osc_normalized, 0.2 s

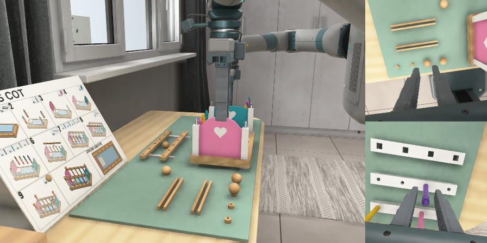R 506 -420 83, 0 0 -100, 1 -100 0, 35. L 442 255 206, 0 0 -100, 0 -100 0, 26. Base. Camera 343 985 374, 25 -94 -24, -97 -25 0

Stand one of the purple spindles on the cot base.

[-0.002, 0.001, 0.002, 0.000, 0.000, 0.000, 1.00, 0.000, 0.000, 0.000, 0.000, 0.000, 0.000, 0.59, 0.000, 0.000, 0.000]
